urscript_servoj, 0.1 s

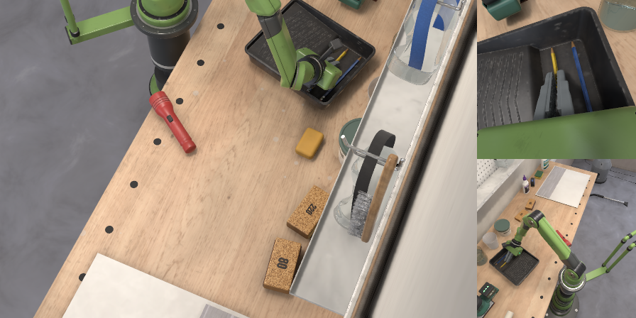R joints -27 49 106 51 63 15, 278 341 8, -36 66 -66, 88 47 0, 6. Camera 1198 -248 1611, -42 15 -89, 36 93 -1
servoj([-0.4728, 0.8552, 1.8440, 0.8924, 1.1007, 0.2649])
rq_move(241)

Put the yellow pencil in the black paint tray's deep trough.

servoj([-0.4712, 0.8572, 1.8436, 0.8916, 1.0999, 0.2637])
rq_move(204)
